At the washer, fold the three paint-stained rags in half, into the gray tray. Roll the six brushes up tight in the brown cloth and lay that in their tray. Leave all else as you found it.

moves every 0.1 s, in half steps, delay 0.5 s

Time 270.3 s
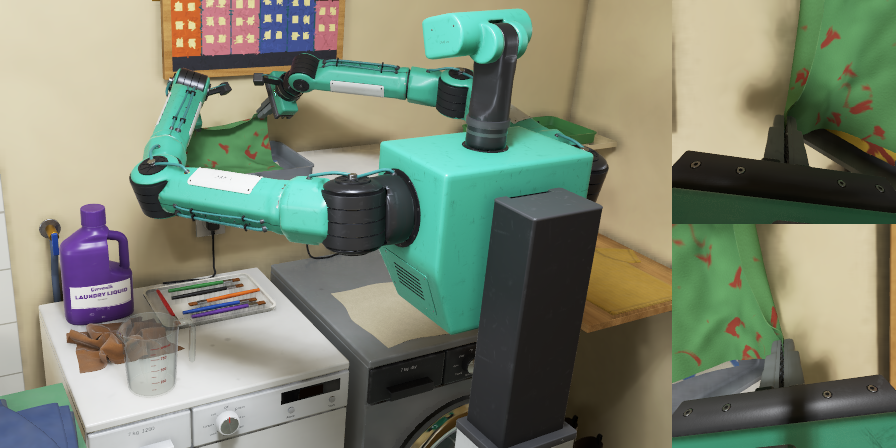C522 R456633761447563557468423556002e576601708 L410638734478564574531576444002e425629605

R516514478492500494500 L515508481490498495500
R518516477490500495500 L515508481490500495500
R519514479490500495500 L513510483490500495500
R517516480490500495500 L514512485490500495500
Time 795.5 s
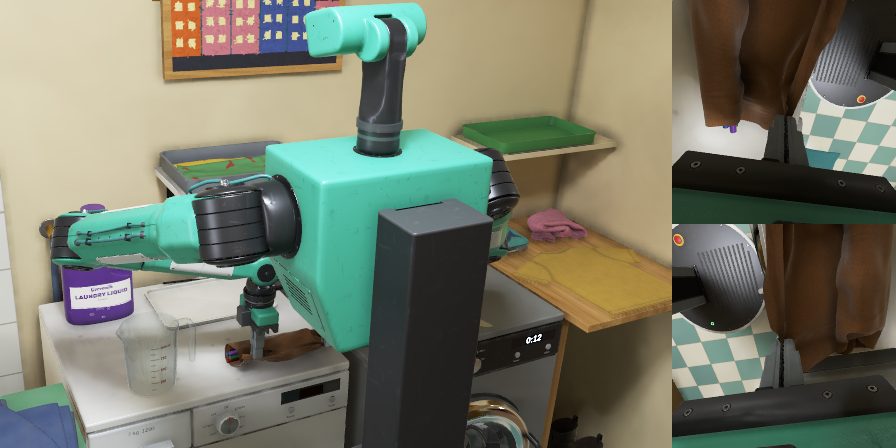C522 R506734645499600498450501587002e594679677 L467734628497600498549499413002e389653591

R494488513 L493488511
R494488513 L493488511e497484505
R493486511 L491486511
R493486511 L492486513
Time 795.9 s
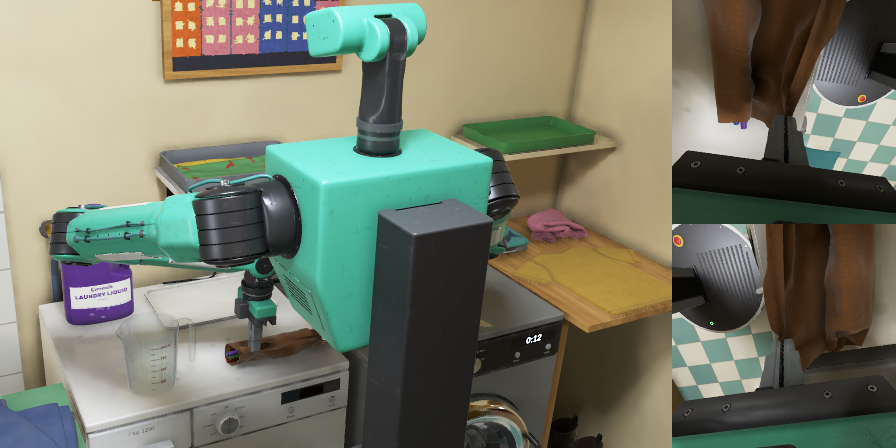C522 R505731648499600498450501587002e593677679 L466732630497600497549499413002e389651591

R494488513 L493488511
R492488513 L493486511
R491486511 L492486513
R493488511 L493488511
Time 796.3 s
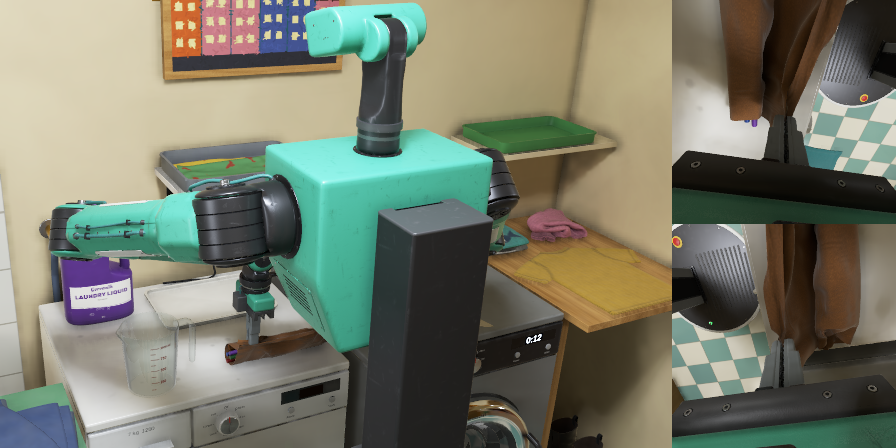C522 R503729651499600498450501587002e592676680 L464729633497600498549500413002e388649592

R496490508 L494490508
R497492505 L497492505
R499494503 L499494503
hold
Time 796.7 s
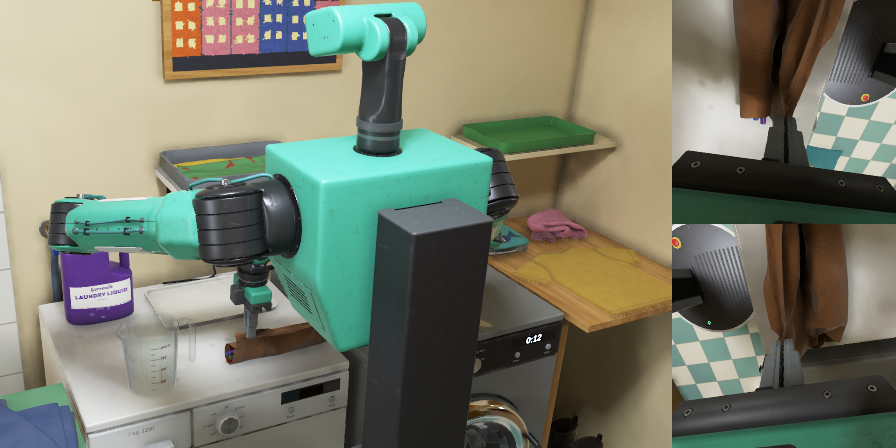C522 R502726654499600498450501587002e591674681 L463726636497600498549500413002e388646592

hold
hold
hold
hold
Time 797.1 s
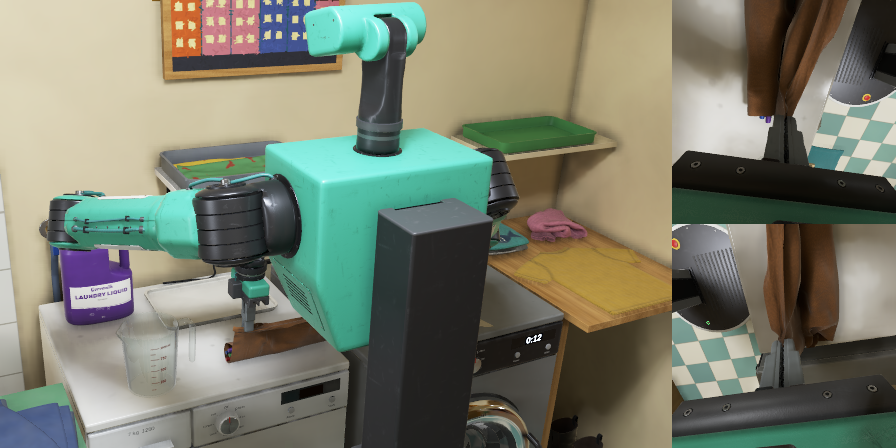C522 R500724656499600498450501587002e590673682 L461724639497600498549500413002e388645593

R500496500 L500498500
R499494503 L498496501
R496492508 L496490506
R493490511 L494488508
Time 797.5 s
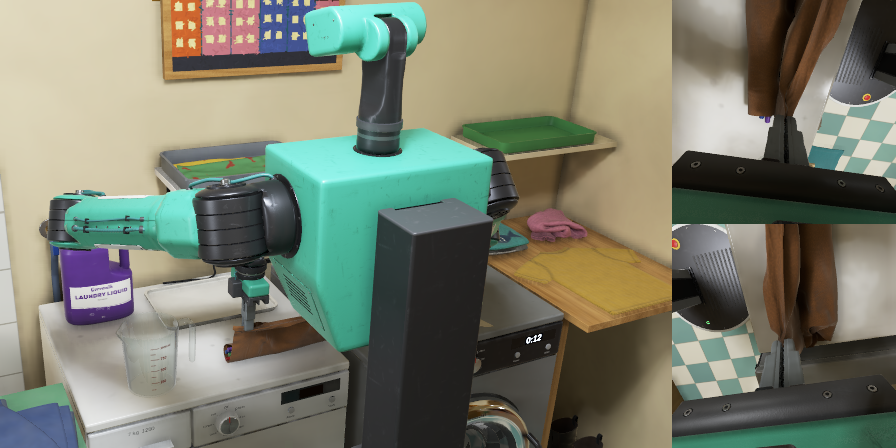C522 R500724656499600498450501587002e590673682 L461724639496600498549500413002e388645593

R492486513 L494486508
R492484513 L493486511
R490488514 L492486513
R490492516 L492490513
R489496518 L490494514
